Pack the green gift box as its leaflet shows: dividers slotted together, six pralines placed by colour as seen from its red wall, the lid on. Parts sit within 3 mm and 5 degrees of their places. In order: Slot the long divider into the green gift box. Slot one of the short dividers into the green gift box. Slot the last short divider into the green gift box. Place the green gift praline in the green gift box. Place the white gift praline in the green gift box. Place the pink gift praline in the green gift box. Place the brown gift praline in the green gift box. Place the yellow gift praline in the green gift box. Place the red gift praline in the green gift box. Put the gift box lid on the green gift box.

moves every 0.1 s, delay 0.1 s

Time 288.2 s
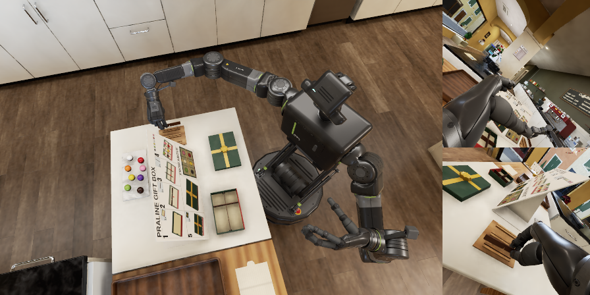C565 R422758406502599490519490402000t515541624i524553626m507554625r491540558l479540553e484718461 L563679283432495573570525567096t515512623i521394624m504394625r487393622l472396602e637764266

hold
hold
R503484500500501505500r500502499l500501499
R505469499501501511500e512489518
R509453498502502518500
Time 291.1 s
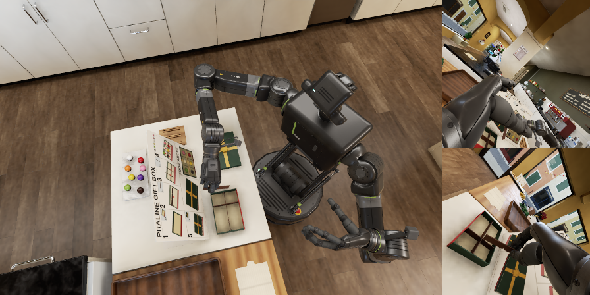C565 R483742320478593470516473405000t515541624i524553626m507554625r490542556l478542551e475712434 L563679283432494573570525567096t515512623i521394624m504394625r487393622l472396602e637764266

R520528449512500490500
R517525456512500491500t502510497r500501500e503501441
R513521467510500494500
R506512483
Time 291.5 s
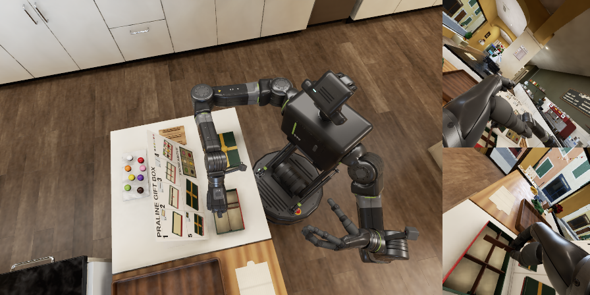C565 R491753301491598485514486402000t515541625i524553626m507554625r490542556l478542551e474714408 L563679283432494573570525567096t515512623i521394624m504394625r487393622l472396602e637764266

hold
hold
hold
hold
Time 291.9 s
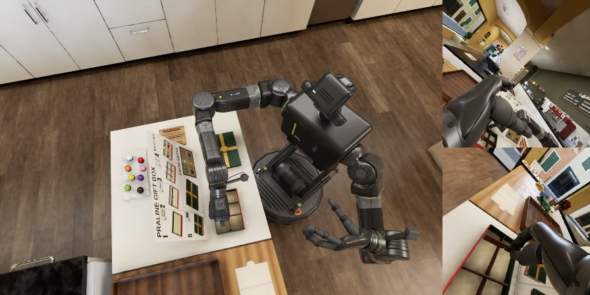C565 R493757296494599490513491401000t515541625i524553626m507554625r490543556l478541551e475714402 L564679283432494573570525567096t515512623i521394624m504394625r487393622l472396602e637764265

hold
hold
R500499502
hold
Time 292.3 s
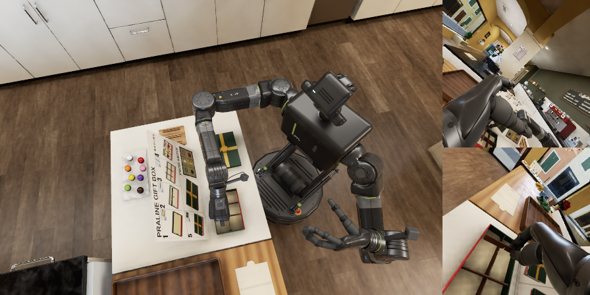C565 R493757296493599489513490401000t515541625i524553626m507554625r490543556l478541551e475714402 L563679283432494573570525567096t515512623i521394624m504394625r487393622l472396602e637764265

hold
hold
R499501501503501500500
R499502501505502499500
R499503501506502499500
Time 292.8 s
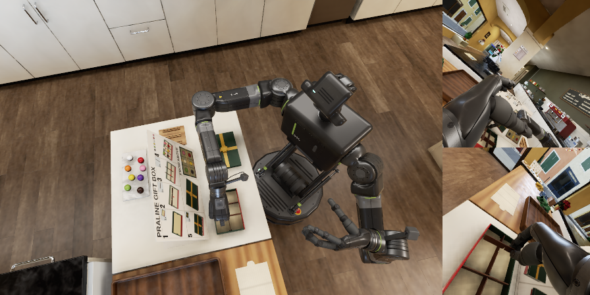C565 R493757297493599490513491401000t515541625i524553626m507554625r490543556l478541551e475714402 L563679283432494573570525567096t515512623i521394624m504394625r487393622l472396602e637764265

R500503501505502500500
R500505502
R500507502501501500500
R501507502
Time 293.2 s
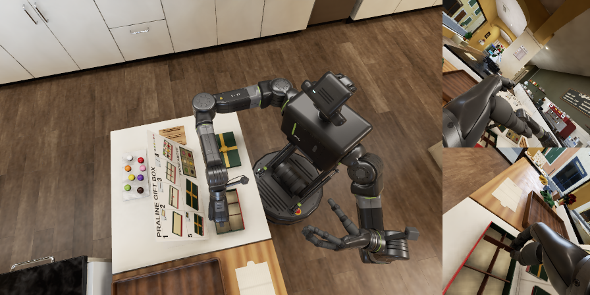C565 R492759297493600497510498401000t515541625i524553626m507554625r490543556l478541551e476713399 L563679283432494573570525567096t515512623i521394624m504394625r487393622l472396602e637764265

R502505501
R503503501
R503502501
R501502502500500499500
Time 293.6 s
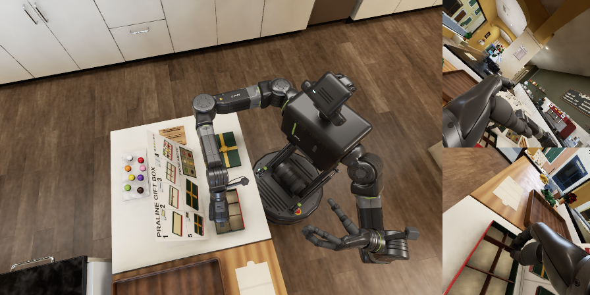C565 R493761297494600497510498401000t515541625i524553626m507554625r490543556l478541551e476714399 L563679283432494573570525567096t515512623i521394624m504394625r487393622l472396602e637764265

R500502502500500497500
R499503501500500496500
R498505501501500495500
R498507501501500495500t502511496m499496499
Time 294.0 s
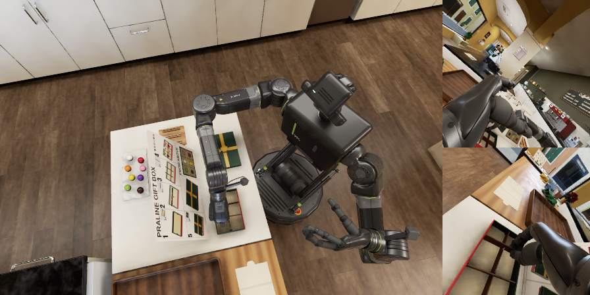C565 R493763297497600497510498401000t515541625i524553626m507554625r490543556l478541551e476715399 L563679283432494573570525567096t515512623i521394624m504394625r487393622l472396602e637764265

R499509501501500495500
R499510501
R499510501500500497500
R499507501
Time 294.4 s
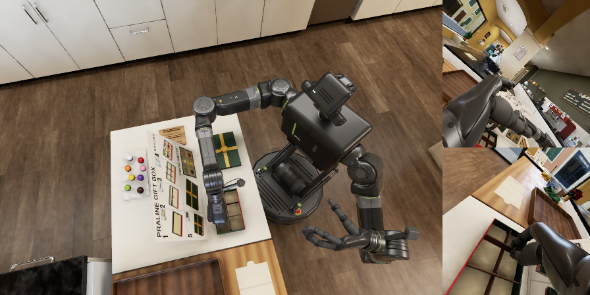C565 R493766297503600499510499400000t515541624i524553626m506554626r490543556l478541551e476719399 L563679283432494573570525567096t515512623i521394624m504394625r487393622l472396602e637764265

R500505501
hold
hold
hold
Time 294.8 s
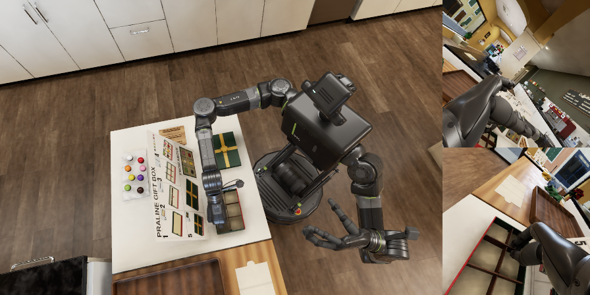C565 R493768297504600499510498400000t515541624i524553626m506554625r490543556l478541551e476720399 L564679283432494573570525567096t515512623i521394624m504394625r487393622l472396602e637764265

Rt502508497i499496498m500497498
Rt501503499i500499499m500499499
Rt500499500i500501500m500501500
Rt500499500i500501500m500501500
Rt500498500i500502500m500502500
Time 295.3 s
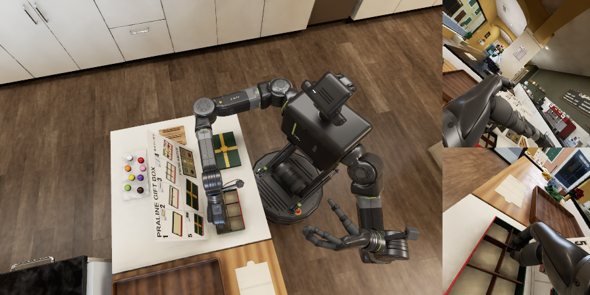C565 R493768297504600499510498400000t515540624i524554626m506555625r490543556l478541551e476720399 L563679283432494573570525567096t515512623i521394624m504394625r487393622l472396602e637764265

Rt500498500i500503500m500503500
Rt500494500i499507500m500506500r500499501l500499501
Rt500493500i499508500m500506500r500500503l501497503
Rr500499504l500498505
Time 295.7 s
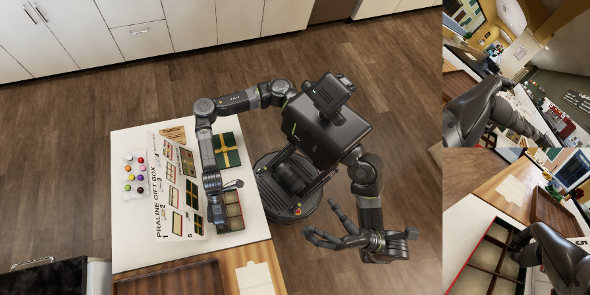C565 R493769297505600499510499400006t515537625i524557626m506558625r490543556l478541551e476720399 L563679283432494573570525567096t515512623i521394624m504394625r487393622l472396602e637764265

Ri500503500
Rr500497504l500500502
Ri500499500r500498504l501500502
R500497501
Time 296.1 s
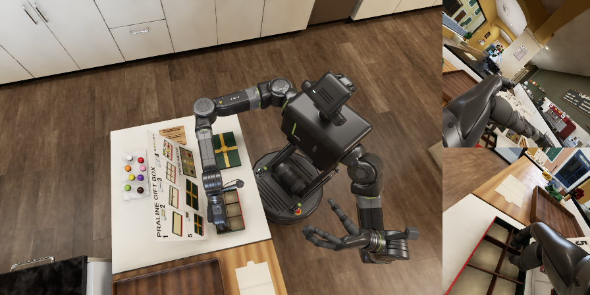C565 R493769297505600499510498400016t515532624i523563626m506562625r490541561l478539556e476720399 L563679283432494573570525567096t515512623i521394624m504394625r487393622l472396602e637764265

R500492501r500500502
R500484502r500500502l500500502
R499475503498500501500e499485504
R498467505496501503500r500500502l500500502
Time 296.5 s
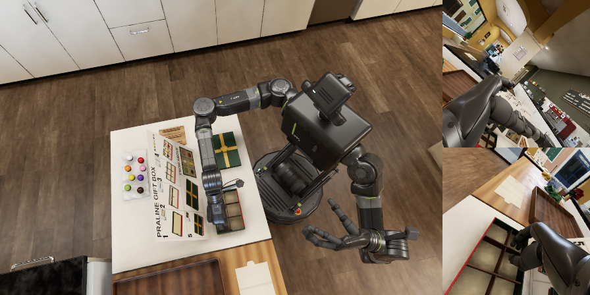C565 R493766297505600499510498400016t515531624i523562626m506562625r490540564l479539558e476719399 L563679283432494573570525567096t515512623i521394624m504394625r487393622l472396602e637764265

R492460511491502506500
R486456519487503509500
R480454526484504512500
R477454529484504513500
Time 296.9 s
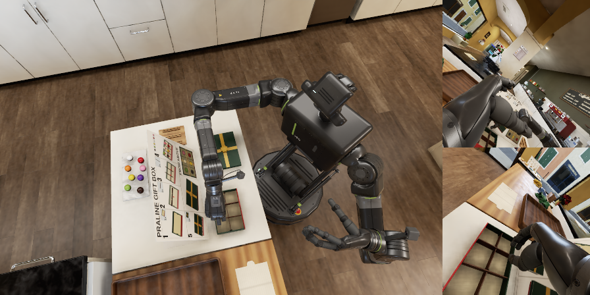C565 R490753300497599489508489401016t515531624i523562626m506562625r490540566l479539559e474713406 L564679283432494573570525567096t515512623i521394624m504394625r487393622l472396602e637764265

R475454531485504513500
R473454532487504512500e502491547
R471456533489504511500e505488542
R470456533492505510500
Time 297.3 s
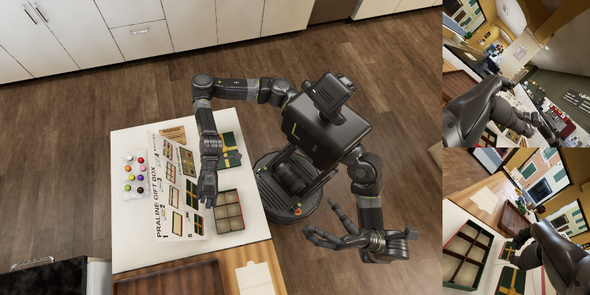C565 R480735310480593470506470405016t515531624i523562626m506562625r490540566l479539559e474709424 L563679283432494573570525567096t515512623i521394624m504394625r487393622l472396602e637764265

R469456533495505509500
R469457533498505507500
R467458533500504504500
R466459533502505503500
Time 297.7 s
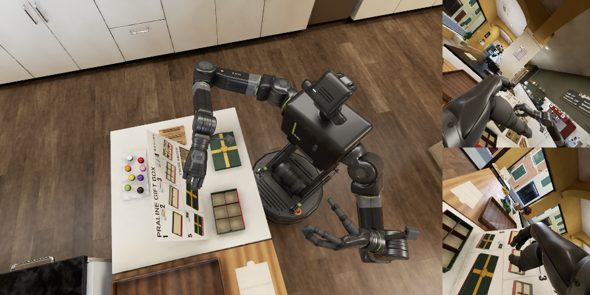C565 R467719322467587464504463407016t515531624i523562626m506562625r490540566l479539559e476705437 L563679283432494573570525567096t515512623i521394624m504394625r487393622l472396602e637764266

R465460534502505502500
R466461534503505502500
R465464535503505502500e506489510
R463465536503505503500e505489508
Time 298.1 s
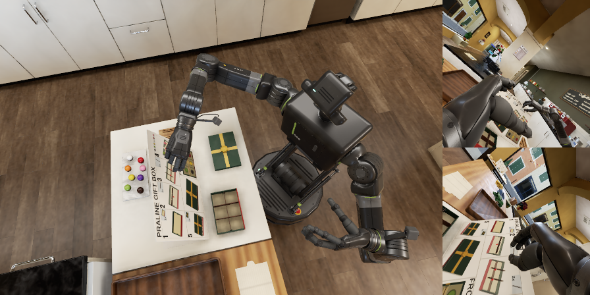C565 R453704334462587468499465406016t515531624i523562626m506562625r490540566l479539559e478702443 L563679283432494573570525567096t515512623i521394624m504394625r487393622l472396602e637764266

R460469537503505503500e505490507
R460472537503505503500
R465481532503504502500
R472487525502503502500
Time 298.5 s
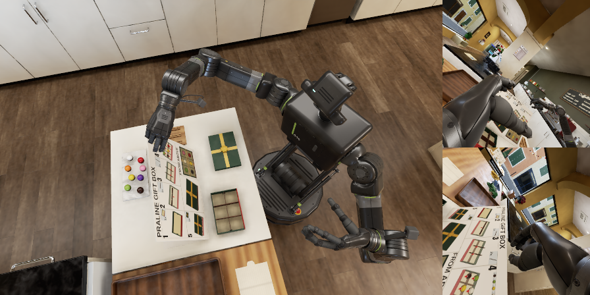C565 R438692348458587474495469405016t515531624i523562626m506562625r490540566l479539559e480698445 L563679283432495573570525567096t515512623i521394624m504394625r487393622l472396602e637764265

R484495515
hold
R500499501500501501500
hold
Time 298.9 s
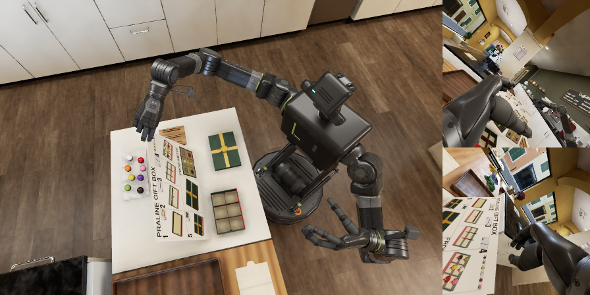C565 R430689355456587477493471405016t515531624i523562626m506562625r490540566l479539559e480698446 L563679283432495573570525567096t515512623i521394624m504394625r487393622l472396602e637764265

hold
hold
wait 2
R502498501
hold
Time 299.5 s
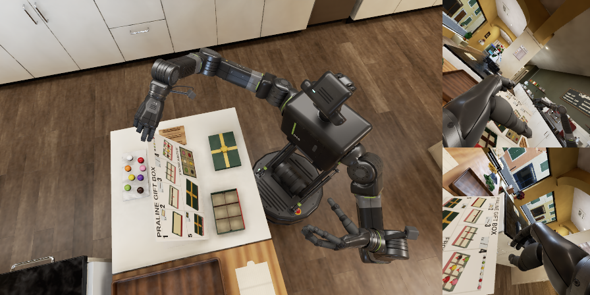C565 R430689355455586477492471405016t515531624i523562626m506562625r490540566l479539559e480698446 L563679283432495573570525567096t515512623i521394624m504394625r487393622l472396602e637764265

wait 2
Ri500501500
Rt500495501i500507501m500497498
Rt500482503i499521503m499486486
Rt500468501i498534501m499482468
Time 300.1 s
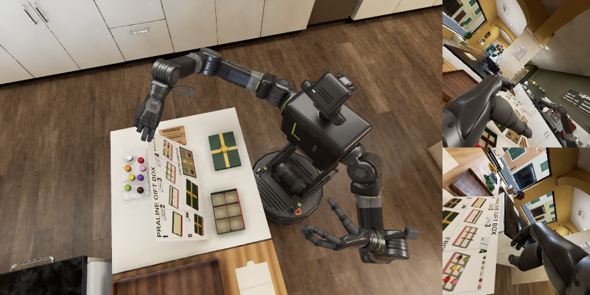C565 R430689355455586477492471405020t515529625i523566626m506561624r490540566l479539559e480698446 L563679283432495573570525567096t515512623i521394624m504394625r487393622l472396602e637764265

Rt500464498i494535497m500486458
Rt500473496i494523495m501496469
Ri494510497m501499485
Rm500499494
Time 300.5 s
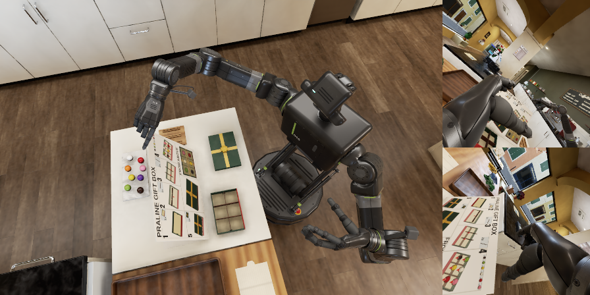C565 R430689355455586477492471405068t515491624i517604624m506544580r490540566l479539559e480698446 L563679283432495573570525567096t515512623i521394624m504394625r487393622l472396602e637764265

Rm500500495
Ri500501500
B497497502
B493492507
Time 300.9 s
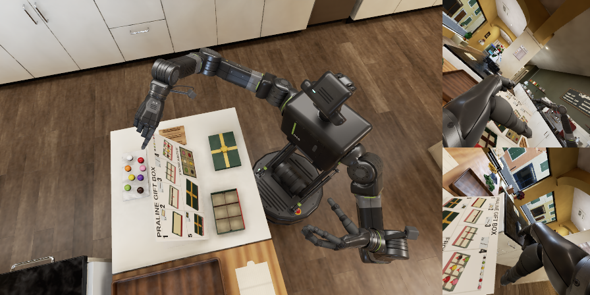C565 R430689355455586477492471405071t515488623i515604624m506544574r490540566l479539559e480698446 L563679283432495573570525567096t515512623i521394624m504394625r487393622l472396602e637764265

B487485512
B481478516
B476472520
B472467525
